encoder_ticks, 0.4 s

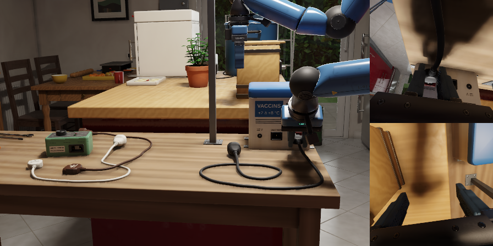R joints 15 25 90 0 -115 -15, 554 -346 226, 0 0 -100, 0 100 0, 94. L joints -20 1 80 40 -72 -83, 404 -47 42, -3 -64 -77, 100 -5 0, 26. Torso joints 817. Camera 572 1018 332, 12 -97 -22, -99 -12 -3
2223,2336,3067,2048,740,1873,94,1820,2061,2958,2502,1225,1108,26,817

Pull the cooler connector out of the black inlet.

2223,2336,3068,2048,740,1873,94,1806,2065,2953,2502,1235,1119,0,817
